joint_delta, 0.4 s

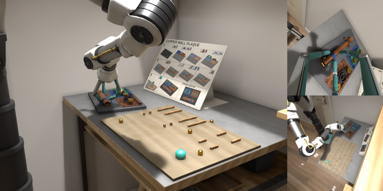R joints 49 52 -99 122 22 -36 92, 446 -14 51, 32 54 -78, 94 -7 33, 38, tips 0 -27 200, 21 12 199, -21 13 200. Torso joints 478. Base. Camera -274 -927 406, 69 66 -29, 69 -73 -1

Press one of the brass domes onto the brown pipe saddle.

R654563424611709304414485t500510498i491494498m509495498 B500500500
